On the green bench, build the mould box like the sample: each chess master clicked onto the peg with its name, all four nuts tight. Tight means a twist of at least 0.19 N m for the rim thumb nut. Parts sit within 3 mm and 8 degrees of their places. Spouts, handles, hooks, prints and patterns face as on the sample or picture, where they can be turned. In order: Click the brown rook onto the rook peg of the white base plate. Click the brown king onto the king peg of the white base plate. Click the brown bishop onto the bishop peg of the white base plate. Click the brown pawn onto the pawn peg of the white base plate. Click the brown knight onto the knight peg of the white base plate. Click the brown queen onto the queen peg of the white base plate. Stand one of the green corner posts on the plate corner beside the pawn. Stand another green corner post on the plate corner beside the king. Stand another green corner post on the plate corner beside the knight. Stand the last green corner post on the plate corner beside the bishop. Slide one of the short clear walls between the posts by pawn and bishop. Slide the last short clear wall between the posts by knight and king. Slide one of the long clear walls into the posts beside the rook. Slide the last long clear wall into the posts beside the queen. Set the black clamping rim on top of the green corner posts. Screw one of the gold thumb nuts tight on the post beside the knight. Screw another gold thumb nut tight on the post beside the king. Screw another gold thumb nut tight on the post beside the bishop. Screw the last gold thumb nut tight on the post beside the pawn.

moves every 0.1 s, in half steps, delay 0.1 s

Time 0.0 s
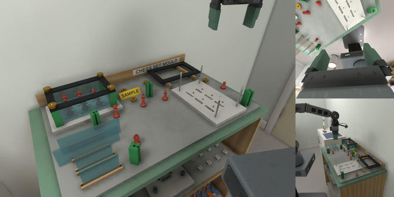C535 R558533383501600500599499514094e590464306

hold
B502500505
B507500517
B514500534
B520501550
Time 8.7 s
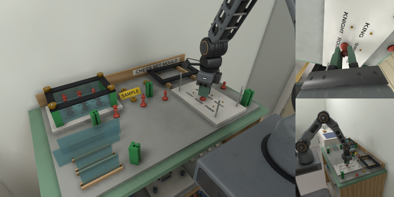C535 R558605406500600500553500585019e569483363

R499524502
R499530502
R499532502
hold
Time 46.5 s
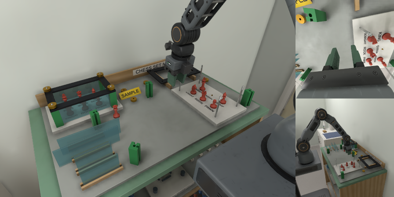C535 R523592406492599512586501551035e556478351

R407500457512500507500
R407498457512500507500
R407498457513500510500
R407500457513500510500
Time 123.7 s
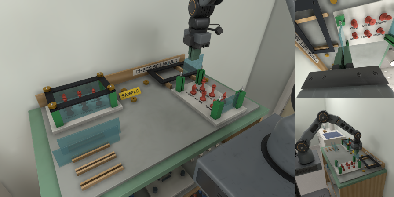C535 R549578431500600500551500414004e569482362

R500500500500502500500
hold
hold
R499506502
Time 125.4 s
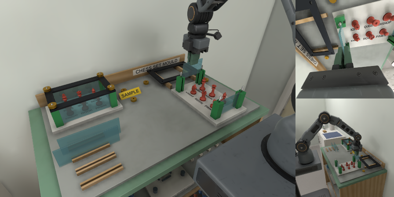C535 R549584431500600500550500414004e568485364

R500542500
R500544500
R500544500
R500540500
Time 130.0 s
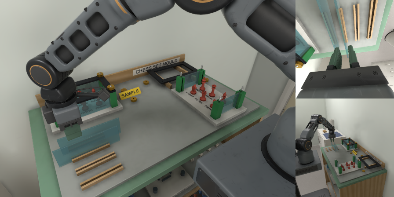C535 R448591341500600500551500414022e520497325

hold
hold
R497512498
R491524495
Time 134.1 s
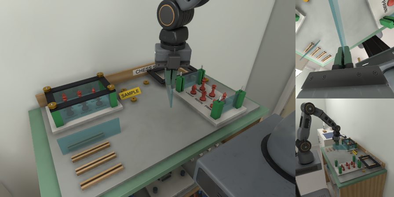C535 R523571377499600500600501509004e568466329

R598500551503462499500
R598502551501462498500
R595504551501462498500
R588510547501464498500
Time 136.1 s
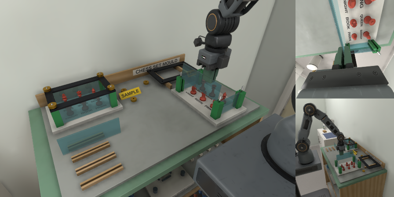C535 R554581392498600500586502551004e574468339

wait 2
R500500500
hold
R500504500
R500516500
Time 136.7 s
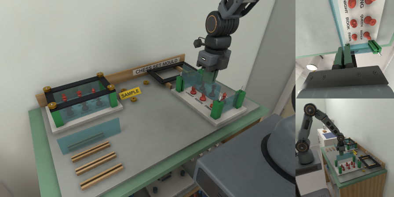C535 R554582392498600500586502551004e574468339

R500532500
R500542500
R500544500
R500542500
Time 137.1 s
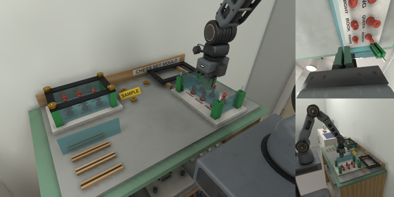C535 R554591392498600500586502551004e571471346

R500540500
R502530501
R502520501
R500510500
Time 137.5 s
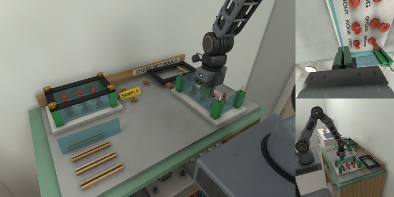C535 R555597392498600500586502551004e570474351

hold
hold
R500506500502500501518
hold
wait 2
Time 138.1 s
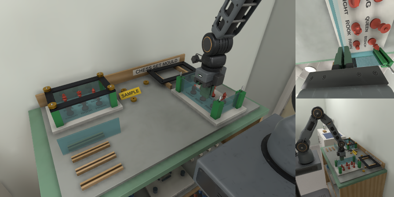C535 R555598392499600499586502551007e569475351

hold
hold
R500484500
R500462500
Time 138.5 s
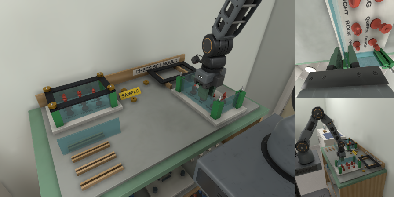C535 R555598392498600500586502551022e570474350

R484452492500492500500
R453458481500476500500
R423472472501462498500
R404488465501454498500
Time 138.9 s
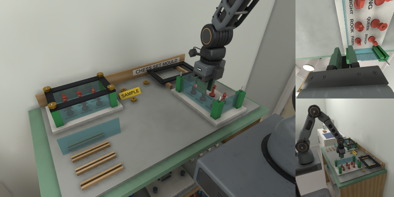C535 R548589390498600500579501561022e568470342

R397498461500452500500
R396500460500450500500
R396500460500450500500
R395502461500448500500
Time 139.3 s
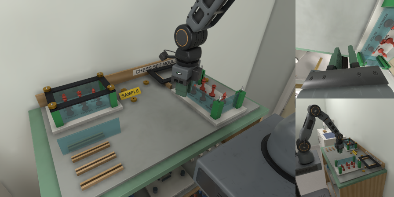C535 R525588382500600500552500586022e558472340

R395502461499448502500
R396500460499450502500
R395500461500450500500
R395500461500448500500
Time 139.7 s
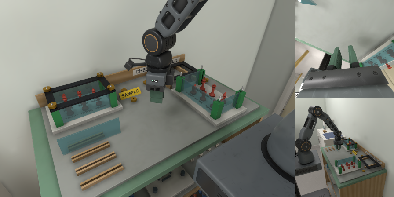C535 R503588373500600500516500599022e547476337

R395500461499448502500
R395500461499450502500
R396500462500450500500
R399500462500452500500
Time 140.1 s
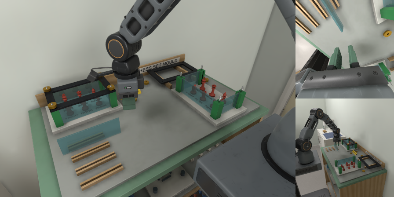C535 R479588365500600500477500597022e535483335

R418508469502460501500
R450520481501474503500
R476522493499488502500
hold
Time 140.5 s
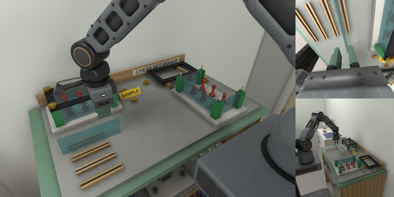C535 R465591359500600500453500588022e528490334

hold
hold
R499500502
hold
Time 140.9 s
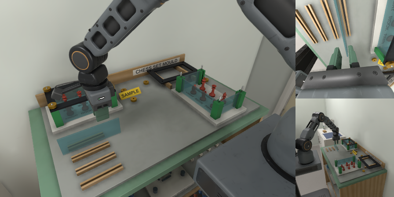C535 R464591359500600500453500588022e527490334

R500500500
R500510500
R500532500500498500500
R500542500
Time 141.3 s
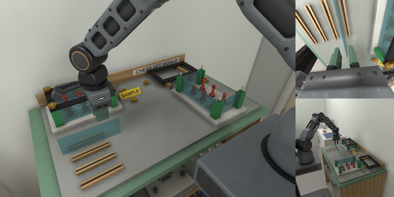C535 R464593359500600500453500588022e526492334

R500534500
R500522500
R502520501
R500516500
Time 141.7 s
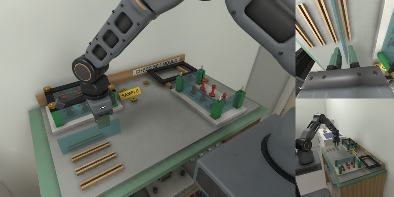C535 R464600359500600500452500588022e524495335

hold
hold
hold
R502500501500500500478
R503500499
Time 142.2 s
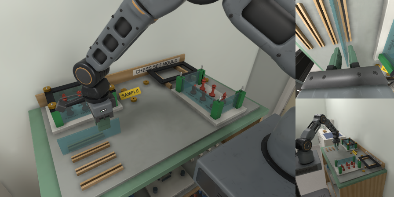C535 R464602359500600500452500588022e524495335

R501500498
hold
hold
hold
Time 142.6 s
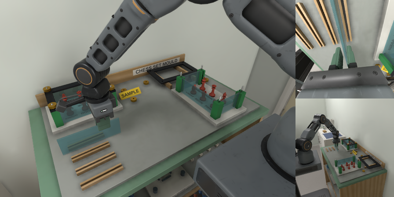C535 R464602359500600500452500588006e524495335

hold
hold
R502488501
R502464501500502500500
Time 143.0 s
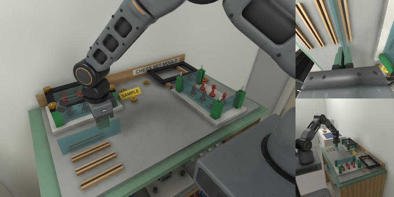C535 R464602359500600500452500588004e524495335

R513440506500508500500
R536422515500518500500
R560424525500526500500
R578436534500532500500
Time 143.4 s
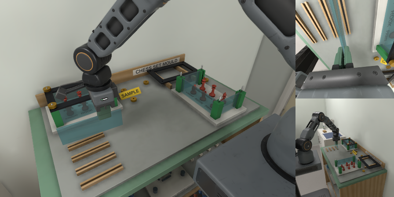C535 R469588361500600500460499592004e534484334

R589452538498534499500
R595464540498536499500
R597472541500536500500
R598476543501536498500
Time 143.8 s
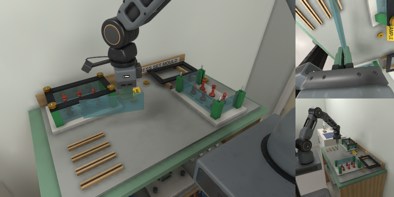C535 R489578369499600500486500599004e548474334

R599480544501538498500
R600484543500538500500
R602488544500538500500
R602490544499538497500
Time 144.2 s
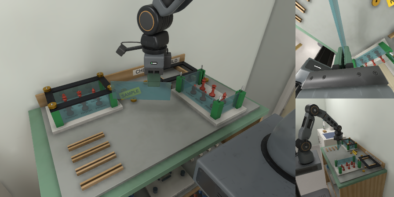C535 R511573378499600500514500599004e561469333

R601492546499538497500
R601494546500536500500
R601494546500538500500
R602496544501538498500
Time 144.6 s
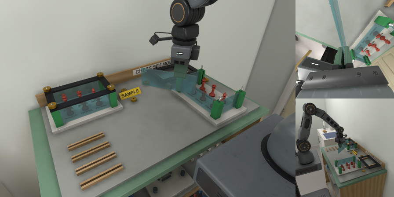C535 R533572388499600500541501591004e570467333

R601496546501538498500
R601498546501538498500
R601500546501538498500
R602500544501536498500
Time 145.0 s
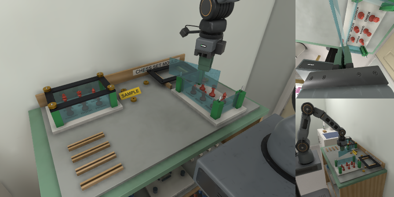C535 R555571397500600500566500575004e576466335

R601502546500536500500
R599508544500536500500
R580520535501530498500
R544534520501518498500
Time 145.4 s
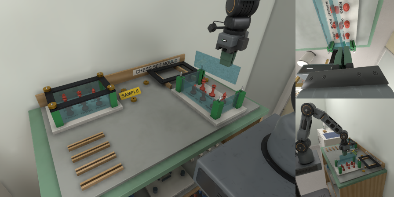C535 R576572406499600500583501555004e582468341

R515534509
R504518505
hold
hold
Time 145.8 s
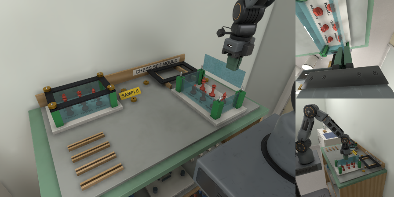C535 R580577407500600500586500551004e582470345

R498506499
R498512499
R501512498
R500510500
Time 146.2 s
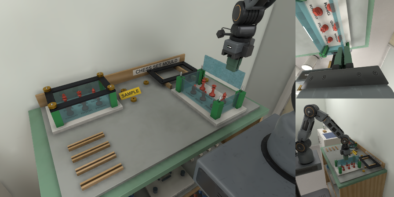C535 R580579407500600500586500551004e582470346

R500510500
R500510500
R500510500
R500508500
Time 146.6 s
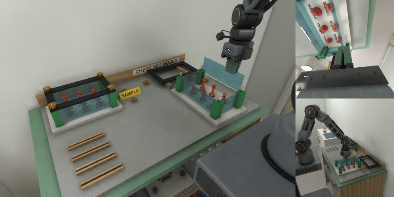C535 R580581407500600500586500551004e582471347

R500504500
hold
hold
R500518500
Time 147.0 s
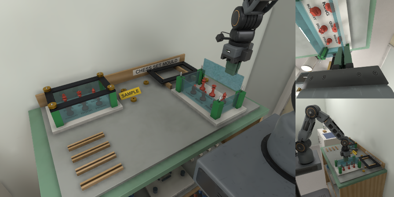C535 R580582407500600500586500551004e582471347

R500534500
R500542500
R500544500
R500544500
